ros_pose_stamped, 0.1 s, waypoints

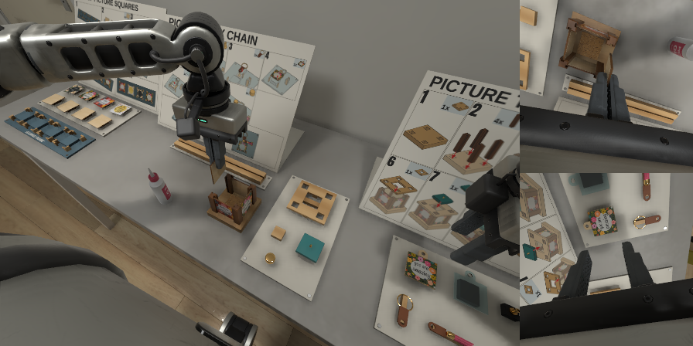R 360 -175 141, 0 1 -100, -100 8 0, 40. L 355 238 129, -8 -1 -100, -5 100 -1, 2. Base. Head 25 50. Camera 110 33 461, 58 27 -77, 42 -91 0
right_pose: {position: {x: 0.3601, y: -0.1752, z: 0.1410}, orientation: {x: -0.679, y: 0.734, z: 0.002, w: 0.002}}
right_gripper: {position: 0.0401}
left_pose: {position: {x: 0.3548, y: 0.2380, z: 0.1293}, orientation: {x: 0.026, y: -0.999, z: 0.004, w: 0.038}}
left_gripper: {position: 0.0017}
base: {forward: 0.0000, left: 0.0000, turn_left: 0.000}
head: {pan: 0.436, tilt: 0.874}

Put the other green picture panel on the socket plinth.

right_pose: {position: {x: 0.3596, y: -0.1748, z: 0.1415}, orientation: {x: -0.679, y: 0.734, z: 0.004, w: 0.003}}
left_pose: {position: {x: 0.3458, y: 0.2346, z: 0.1170}, orientation: {x: -0.040, y: -0.998, z: -0.001, w: 0.045}}
left_gripper: {position: 0.0000}
head: {pan: 0.422, tilt: 0.872}
